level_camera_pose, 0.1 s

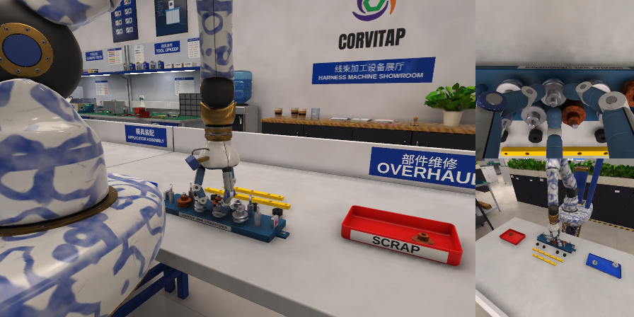R -41 244 608, 0 100 0, -48 0 87, 25, tips 0 -21 146, 18 10 146, -18 10 146. Base. Camera 1111, 0 22 98, 100 0 0
R490561402500600500452500587025t500500500i500500500m500500500 B500500500

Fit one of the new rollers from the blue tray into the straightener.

R490561402500600500451500587032t500497501i503502501m498502500
